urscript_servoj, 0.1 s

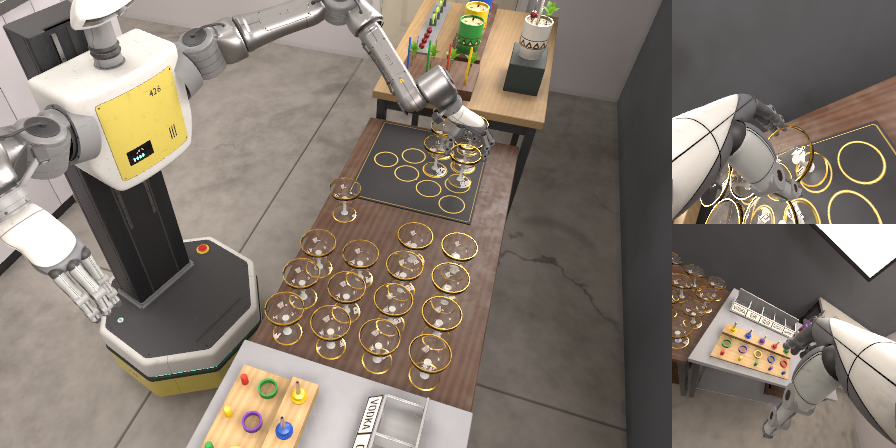R joints 74 108 -47 107 -79 76 -156, 495 -416 402, 0 0 -100, 100 0 0, 104, tips 9 -10 133, 25 112 135, 7 113 135, -11 113 131. L joints 90 78 -116 88 65 -40 78, 726 559 124, 0 0 -100, -87 -50 0, 79, tips 11 -4 134, 26 -99 136, 7 -100 135, -11 -47 60. Torso joints 588. Base. Camera 1093 -597 1043, -40 57 -72, 82 57 0
servoj([1.2946, 1.8829, -0.8163, 1.8651, -1.3822, 1.3196, -2.7178]) # right
rq_move(0) # right
set_thumb([0.009, -0.010, 0.133]) # right
set_index([0.025, 0.112, 0.135]) # right
set_middle([0.007, 0.113, 0.135]) # right
set_ring([-0.011, 0.113, 0.131]) # right
servoj([1.5720, 1.3617, -2.0168, 1.5383, 1.1323, -0.6996, 1.3675]) # left
rq_move(61) # left
set_thumb([0.011, -0.004, 0.134]) # left
set_index([0.026, -0.099, 0.136]) # left
set_middle([0.007, -0.100, 0.135]) # left
set_ring([-0.011, -0.047, 0.060]) # left
set_torso([0.588])
set_base([0.000, 0.000, 0.0000])

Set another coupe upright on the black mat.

servoj([1.5677, 1.3632, -2.0164, 1.5421, 1.1246, -0.6979, 1.3745]) # left
rq_move(98) # left
set_thumb([0.010, -0.015, 0.134]) # left
set_index([0.025, -0.094, 0.136]) # left
set_middle([0.007, -0.093, 0.135]) # left
